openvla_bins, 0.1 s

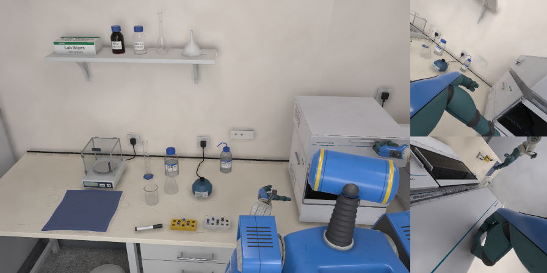R 763 23 1498, 7 -48 87, -98 12 15, 0, tips 18 39 109, 19 50 110, 7 45 63. L 320 249 1504, 83 0 55, 53 29 -80, 96, tips 15 12 123, 21 -106 124, 4 -106 125. Base. Camera 2131, 0 -88 -48

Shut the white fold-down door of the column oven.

129 135 117 128 128 128 147 128 121 128 128 137 127 128 129 131 128 128 128 128 128 128 255 128 128 128 128 128 128 128 128 128 128 128 128
